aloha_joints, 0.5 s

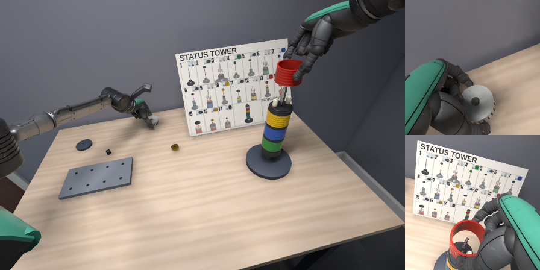R joints 96 22 -61 78 80 -73 35, 601 40 1075, -17 36 -92, 90 43 0, 36, tips 15 11 125, 15 80 125, 6 45 65, -10 42 57, -22 41 52. L joints 75 66 -80 64 69 -35 54, 637 532 782, 20 -23 -95, -77 -64 -1, 41, tips 15 -9 124, 15 -86 126, 6 -44 74, -10 -40 66, -22 -39 59. Torso joints 201. Base. Head 25 33. Camera 159 38 1255, 66 35 -67, 41 -91 -7
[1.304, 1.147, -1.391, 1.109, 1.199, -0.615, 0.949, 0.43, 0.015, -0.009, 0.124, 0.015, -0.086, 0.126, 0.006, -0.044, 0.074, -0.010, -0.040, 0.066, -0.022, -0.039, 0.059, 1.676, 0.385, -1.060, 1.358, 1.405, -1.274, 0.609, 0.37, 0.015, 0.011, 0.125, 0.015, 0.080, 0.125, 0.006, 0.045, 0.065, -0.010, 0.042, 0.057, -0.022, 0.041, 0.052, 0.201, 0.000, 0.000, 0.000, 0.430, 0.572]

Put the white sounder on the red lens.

[1.302, 1.146, -1.392, 1.107, 1.196, -0.611, 0.951, 0.34, 0.015, -0.013, 0.124, 0.015, -0.079, 0.126, 0.006, -0.044, 0.073, -0.010, -0.040, 0.066, -0.021, -0.039, 0.059, 1.566, 0.431, -1.113, 1.434, 1.352, -1.166, 0.619, 0.22, 0.015, 0.019, 0.124, 0.015, 0.072, 0.125, 0.006, 0.045, 0.065, -0.011, 0.042, 0.057, -0.021, 0.040, 0.053, 0.201, 0.000, 0.000, 0.000, 0.429, 0.572]
